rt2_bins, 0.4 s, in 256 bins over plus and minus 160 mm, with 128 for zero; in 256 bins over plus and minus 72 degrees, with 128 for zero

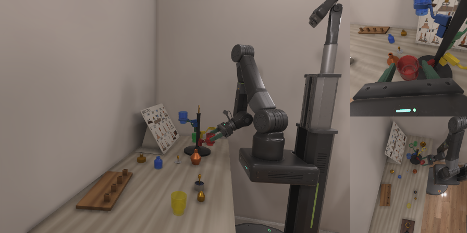R 337 -127 127, 86 14 -49, 18 -98 3, 72. Base. Camera 447 1009 450, 8 -98 -18, -100 -9 2

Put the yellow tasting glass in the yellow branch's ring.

0 122 156 167 128 129 136 64 128 128 128
